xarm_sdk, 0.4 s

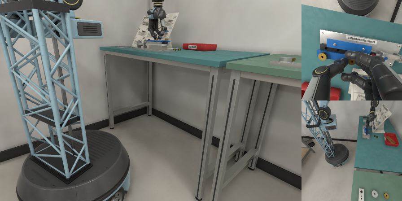R 620 -182 948, 0 0 -100, 20 98 0, 18, tips 0 -22 176, 30 -9 161, 0 20 180, -30 -18 150. Base. Camera -510 -825 951, 80 49 -35, 53 -85 1
arm.set_servo_cartesian([619.8, -182.1, 948.4, -179.8, -0.1, 168.4])
arm.set_gripper_position(102)
arm.move_thumb(0.0, -21.5, 175.8)
arm.move_index(30.3, -9.1, 161.4)
arm.move_middle(0.0, 20.0, 179.7)
arm.move_ring(-30.3, -17.6, 149.8)
base.move(0.0, 0.0, 0.0)

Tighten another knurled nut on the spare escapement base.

arm.set_servo_cartesian([620.2, -181.6, 947.1, -179.8, 0.0, 122.8])
arm.set_gripper_position(18)
arm.move_thumb(0.0, -6.2, 169.3)
arm.move_index(30.3, -9.3, 161.2)
arm.move_middle(0.0, 0.0, 172.0)
arm.move_ring(-30.3, -17.7, 149.6)
